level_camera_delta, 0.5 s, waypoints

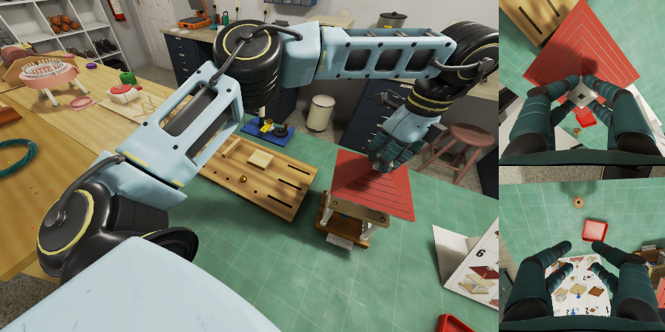R 490 271 -94, 0 100 0, -83 0 55, 26, tips 19 -22 131, 19 21 131, -19 22 131, -19 -21 131. L 305 315 303, 1 100 0, 93 -1 36, 4, tips 19 10 131, 19 -11 131, -19 -13 130, -19 12 131. Base. Camera 590, 0 74 67, 100 0 0

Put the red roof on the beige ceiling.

R500500500500500500499i500500500m500500500r500500500 L501549501500500500496t498489495i503518491m503518491r503481491 B500500500
